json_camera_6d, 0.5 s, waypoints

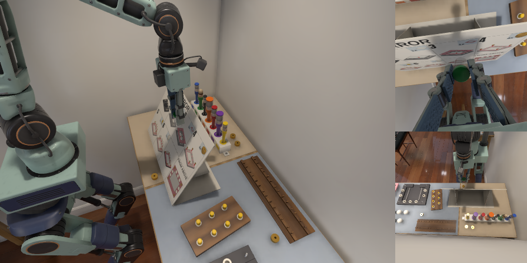R -65 -51 673, 1 72 69, 49 60 -63, 27. Base. Camera 714, 0 -71 -70
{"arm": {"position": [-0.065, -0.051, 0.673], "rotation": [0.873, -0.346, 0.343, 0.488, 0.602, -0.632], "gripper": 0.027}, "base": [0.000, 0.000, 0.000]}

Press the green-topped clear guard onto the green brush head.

{"arm": {"position": [-0.041, -0.177, 0.708], "rotation": [0.731, -0.485, 0.480, 0.683, 0.507, -0.526], "gripper": 0.016}, "base": [0.000, 0.000, 0.000]}
